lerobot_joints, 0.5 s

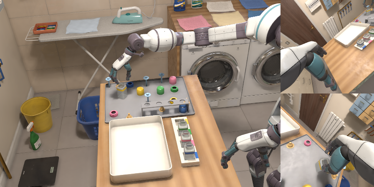R joints 42 59 -18 77 60 -63 0, 734 -644 149, -1 1 -100, 100 -4 -1, 49, tips 21 24 153, 34 93 155, 9 93 155. L joints 59 72 -34 118 81 -73 9, 599 353 352, 1 1 -100, -87 50 0, 119, tips 21 14 152, 30 -130 154, 6 -130 154. Torso joints 552. Base. Camera 1194 942 1268, -27 -75 -60, -92 38 -6
{"right_j1.pos": 42.4, "right_j2.pos": 58.9, "right_j3.pos": -17.9, "right_j4.pos": 77.2, "right_j5.pos": 60.4, "right_j6.pos": -63.1, "right_j7.pos": 0.5, "right_grip.pos": 41, "right_thumb_x.pos": 21.4, "right_thumb_y.pos": 23.7, "right_thumb_z.pos": 153.0, "right_index_x.pos": 33.7, "right_index_y.pos": 92.7, "right_index_z.pos": 154.7, "right_middle_x.pos": 8.6, "right_middle_y.pos": 93.0, "right_middle_z.pos": 154.6, "left_j1.pos": 59.2, "left_j2.pos": 72.4, "left_j3.pos": -33.6, "left_j4.pos": 117.7, "left_j5.pos": 80.9, "left_j6.pos": -72.8, "left_j7.pos": 8.7, "left_grip.pos": 100, "left_thumb_x.pos": 21.4, "left_thumb_y.pos": 13.5, "left_thumb_z.pos": 151.9, "left_index_x.pos": 29.9, "left_index_y.pos": -129.6, "left_index_z.pos": 153.6, "left_middle_x.pos": 5.8, "left_middle_y.pos": -130.1, "left_middle_z.pos": 154.5, "t1.pos": 551.6, "forward.pos": 0.0, "left.pos": 0.0, "turn_left.pos": 0.0}

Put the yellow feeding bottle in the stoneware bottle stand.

{"right_j1.pos": 43.4, "right_j2.pos": 57.8, "right_j3.pos": -18.3, "right_j4.pos": 73.7, "right_j5.pos": 59.9, "right_j6.pos": -61.8, "right_j7.pos": -1.6, "right_grip.pos": 41, "right_thumb_x.pos": 21.5, "right_thumb_y.pos": 23.9, "right_thumb_z.pos": 153.1, "right_index_x.pos": 33.7, "right_index_y.pos": 92.8, "right_index_z.pos": 154.7, "right_middle_x.pos": 8.6, "right_middle_y.pos": 93.1, "right_middle_z.pos": 154.6, "left_j1.pos": 59.2, "left_j2.pos": 72.4, "left_j3.pos": -33.6, "left_j4.pos": 117.6, "left_j5.pos": 80.9, "left_j6.pos": -72.8, "left_j7.pos": 8.7, "left_grip.pos": 100, "left_thumb_x.pos": 21.4, "left_thumb_y.pos": 13.5, "left_thumb_z.pos": 151.9, "left_index_x.pos": 29.9, "left_index_y.pos": -129.6, "left_index_z.pos": 153.6, "left_middle_x.pos": 5.8, "left_middle_y.pos": -130.1, "left_middle_z.pos": 154.5, "t1.pos": 551.6, "forward.pos": 0.0, "left.pos": 0.1, "turn_left.pos": 0.0}
